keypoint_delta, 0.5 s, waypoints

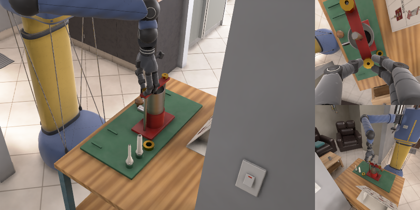R -9 890 1212, 0 100 1, 55 1 -83, 20, tips 0 -22 176, 15 20 178, -15 21 178. Base. Camera 2030, 3 63 78, 100 -5 0

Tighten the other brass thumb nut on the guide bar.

R500499500482500497517500503t500494500i500505500m500505500 B500500500
